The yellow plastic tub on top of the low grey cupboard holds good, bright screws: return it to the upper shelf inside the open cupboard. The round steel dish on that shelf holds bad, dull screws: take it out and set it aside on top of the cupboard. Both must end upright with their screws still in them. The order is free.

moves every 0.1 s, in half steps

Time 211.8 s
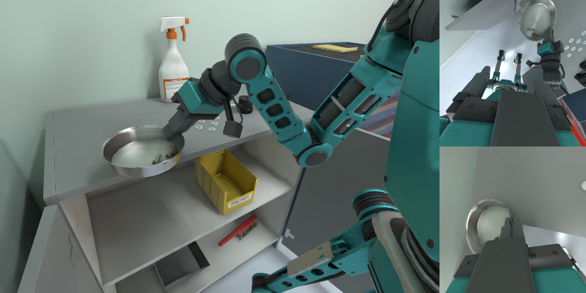C532 R473558354436575516557533575006e557569365 L494497312500600500520500598094e494459240

R448494593499524502500
R448496593500524503500
R452504587500522503500e477482528
R458518579499520502500
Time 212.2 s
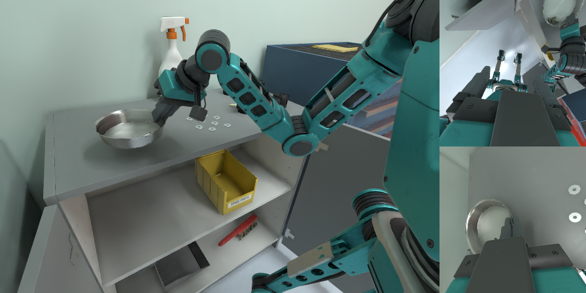C532 R463559372439575526568532566006e551566370 L494497312500600500520500598094e494459240

R470528560499516502500
R482532534500508503500
R492530514500504503500
R498526506
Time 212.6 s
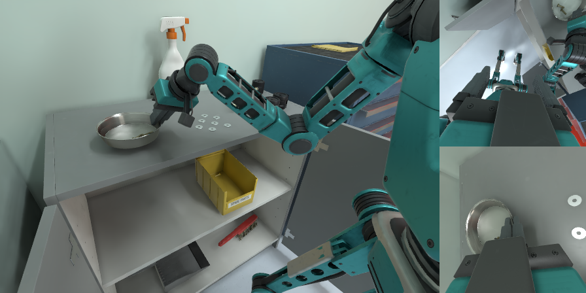C532 R458566381441575531573533560006e551565371 L494497312500600500520500598094e494459240

R499516502
hold
hold
R500508500501500498534
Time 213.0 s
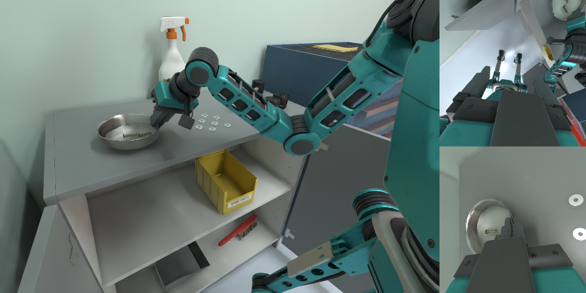C532 R458567381441575530573534560006e552566371 L494497312500600500520500598094e494459240

hold
hold
hold
hold
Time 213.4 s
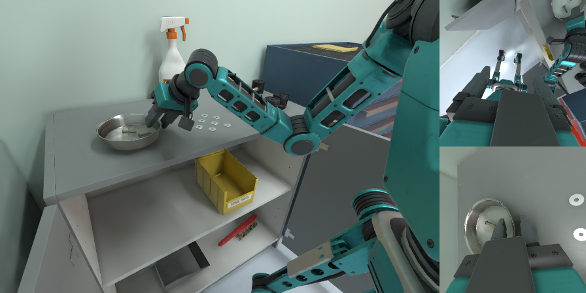C532 R458568381441575531573533560037e552566371 L494497312500600500520500598094e494459240

hold
R501498498
R513488492
R525474484
